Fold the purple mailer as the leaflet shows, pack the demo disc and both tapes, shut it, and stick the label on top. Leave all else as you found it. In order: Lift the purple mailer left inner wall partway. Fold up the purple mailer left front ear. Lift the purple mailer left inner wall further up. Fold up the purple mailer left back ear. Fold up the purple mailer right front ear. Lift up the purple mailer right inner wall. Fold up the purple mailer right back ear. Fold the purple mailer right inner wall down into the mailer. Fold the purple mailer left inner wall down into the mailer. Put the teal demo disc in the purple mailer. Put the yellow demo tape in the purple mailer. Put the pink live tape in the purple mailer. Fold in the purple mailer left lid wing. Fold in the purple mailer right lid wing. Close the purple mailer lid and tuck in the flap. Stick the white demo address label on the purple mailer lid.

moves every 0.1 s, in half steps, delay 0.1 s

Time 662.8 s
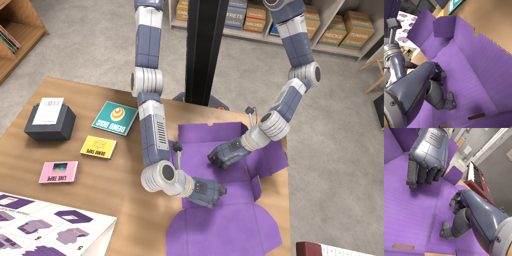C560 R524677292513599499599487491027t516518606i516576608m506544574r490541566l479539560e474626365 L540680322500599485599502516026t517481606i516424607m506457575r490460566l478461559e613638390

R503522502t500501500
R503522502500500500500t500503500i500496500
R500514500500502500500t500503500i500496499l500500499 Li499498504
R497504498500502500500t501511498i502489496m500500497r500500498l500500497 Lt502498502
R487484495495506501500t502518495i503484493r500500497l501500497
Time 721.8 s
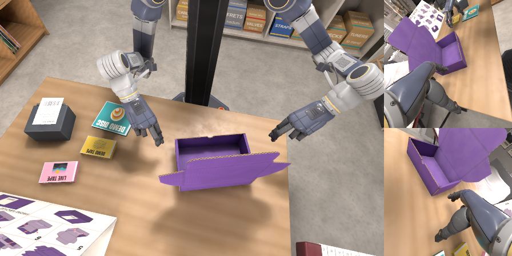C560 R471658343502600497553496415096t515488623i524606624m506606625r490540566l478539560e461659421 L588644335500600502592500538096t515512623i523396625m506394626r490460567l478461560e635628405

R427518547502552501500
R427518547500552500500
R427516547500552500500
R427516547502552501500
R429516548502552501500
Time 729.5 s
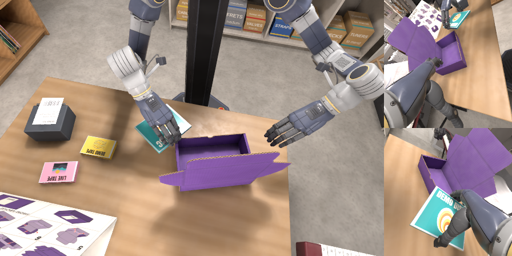C560 R492651339503600499578497438096t515479618i521614620m504614622r488614617l472603603e451653406 L588644336500600502592500538096t515536606i521370607m504370608r487369604l470376585e635628406

R586502458499446497500
R585502460498446496500
R585504460497448498500
R586508458498448499500
R586510458499448497500
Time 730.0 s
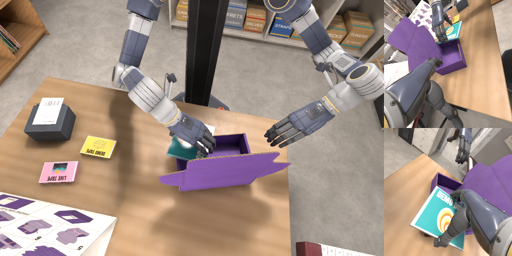C560 R515653327503600501599497484096t515479618i521615620m504614622r488614617l472603603e452642383 L588644336500600502592499538096t515536606i521370607m504370608r487369604l470376585e635628406

R585510460498448496500
R564508471498460496500
R530502485
R504500498498496499500
R497498501498500499500
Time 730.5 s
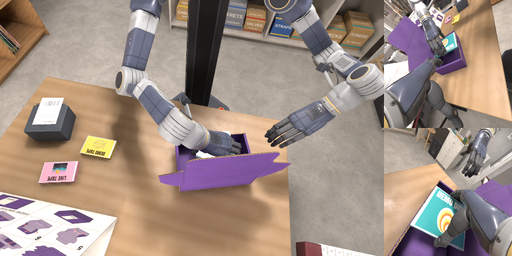C560 R529655321504600501599496512096t515479618i521615620m504614622r488614617l472603603e460633371 L588644336500600502592500538096t515536606i521370607m504370608r487369604l470376585e635628406

Rt497514504i500486505m501490502r500495502
hold
hold
R499530495
R498560487e503508507
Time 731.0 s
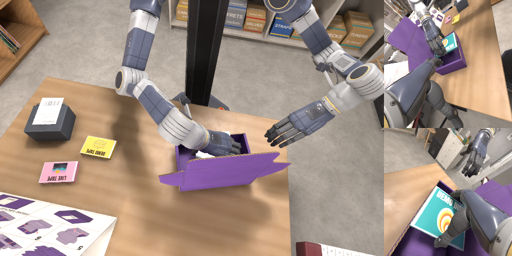C560 R529657320504600501599495512096t515479618i521614620m505614622r488614617l472603603e460634372 L588644336500600502592500538096t515536606i521370607m504370608r487369604l470376585e635628406

R498572492e503512511
R499568497i499487504r500494502e504514512
R499560502
R499548502t499512504i500491504m500493502r500496502
R499530502t499504502i500497502m500498501r500499501
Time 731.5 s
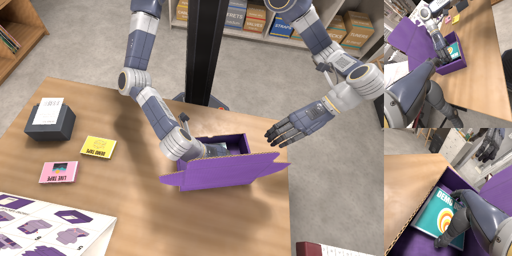C560 R529675319505600501599495512096t515479618i521614620m505614622r488614618l472603603e461637375 L588644336500600502592500538096t515536606i521370607m504370608r487369604l470376585e635628406

R499516502t500499500i500501500m500501500r500501499
R499506502t500498498i500502498m500502498r500502498l500502499
Rt500498498i500503497m500503497r500503497l500503498
Rt500497497i500504497m500504496r500505497l500504497
Rt501492494i500509493m500508493r500509494l500512491
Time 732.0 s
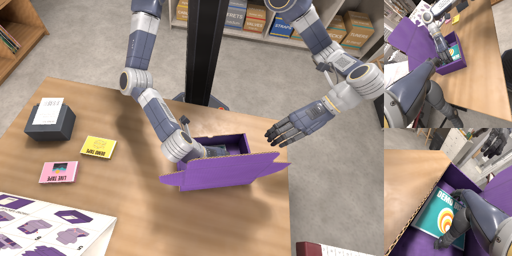C560 R529677319504600501599496512096t515475616i521618617m504618619r487618615l473604602e461638376 L588644336500600502592500538096t515536606i521370607m504370608r487369604l470376585e635628406

Rt499492494i500506495m500506495r500506496l499516487
Rt499494494i500503497l498513489
Rt500500499
Rt501502502i500499500
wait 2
Rt500501501
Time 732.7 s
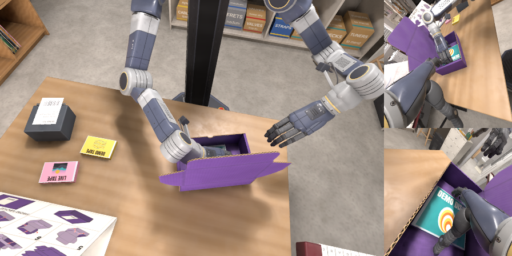C560 R529677319505600501599495512096t515470613i521623613m504624614r487624611l471617592e461638376 L588644336500600502592500538096t515536606i521370607m504370608r487369604l470376585e635628406

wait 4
R498498503
hold
hold
hold
R498452499
R498408499t500504503i500497503m500496504r500495503l500495504
R488398500500504500500t500511507i500489508m500488509r500488508l500488510
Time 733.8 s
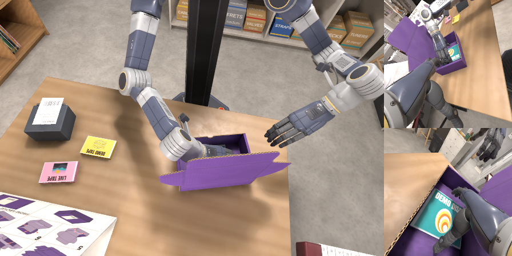C560 R529667318505600501599495512096t515471613i521622613m504623615r487623611l472616593e460636374 L588644336500600502592500538096t515536606i521370607m504370608r487369604l470376585e635628406

R475414503500512500500t500512507i500488508m500487508r500488508l500489509
R448438506500528500500i500487508m500486507r500489507l500491506
R421464511502542501500i500488506m500488504r500488504e450520537
R405480515502550501500t500504502i500494503m500495502r500495502
R399486517502552501500t500506503i500495502m499496501r500496501
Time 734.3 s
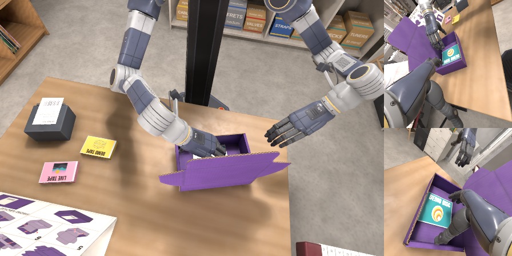C560 R513653320504600499598496482096t515484621i521604625m505604625r488604621l472602604e450638380 L588644336500600502592500538096t515536606i521370607m504370608r487369604l470376585e635628406

R399490517502554501500t500504502i500497501m499498500r500498500
R400492515502554501500t500505502r500497500
R400496515503554502500t500504501
R400498515503554502500t500504501
R398500514501552503500t500503501i500498500m500499500
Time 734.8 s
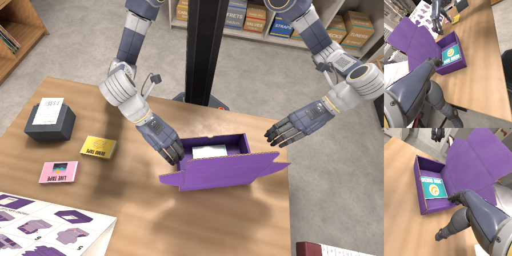C560 R485651324503600499576497435095t515491624i521601626m504602625r488602622l472602604e445647397 L588644336500600502592500538096t515536606i521370607m504370608r487369604l470376585e635628406

R400500515501552503500i500499500
R400502515502554501500i500501500e494514541
R400504515503554502500
R400510515502552504500
R402518516501552503500
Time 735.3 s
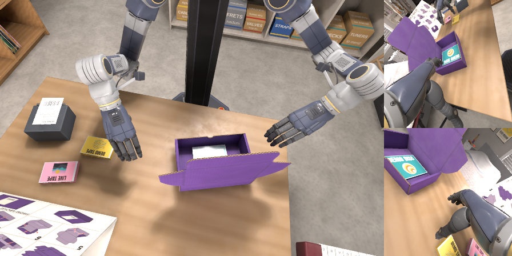C560 R457652328502600500535499406094t515493625i521602626m504601625r488602622l472602604e445652409 L588644336500600502592500538096t515536606i521370607m504370608r487369604l470376585e635628406

R403528514502552501500
R403536514502552501500
R405542515501550503500
R415540514501546503500
R448526509501530503500
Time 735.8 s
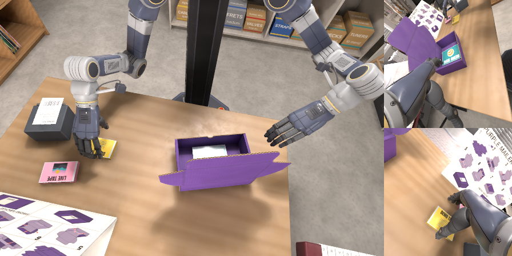C560 R432662331501600500488500401093t515493625i521602626m504601625r488602622l472602604e451656417 L588644336500600502592500538096t515536606i521370607m504370608r487369604l470376585e635628406

R482508503
hold
hold
hold
hold
hold
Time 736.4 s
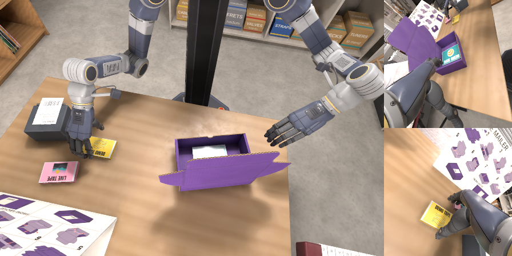C560 R429663331500600500483500401093t515493625i521602626m504601625r488602622l472602604e451656417 L588644336500600502592500538096t515536606i521370607m504370608r487369604l470376585e635628406

hold
R502500501
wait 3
R499528502
R500556500t500503500i500499500m500496500r500496500l500497502
R500560500t500511500i500491500m500488500r500488500l501491504
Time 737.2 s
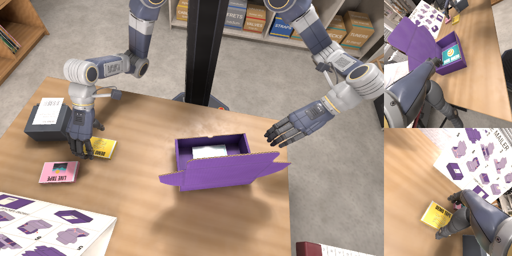C560 R429668331500600500483500401093t515493625i521602626m504601625r488602622l472601604e455657419 L588644336500600502592500538096t515536606i521370607m504370608r487369604l470376585e635628406

R499546502i500490500r500488500l501491504
R499524502t500509499i500491499m500488499r500488500l500492503
Rt500510500i500491500m500489500r500489500l500491502
Rt500505500i500490500m500495500r500495500
Rt500506500i500500501m501500500r500499500l500497500
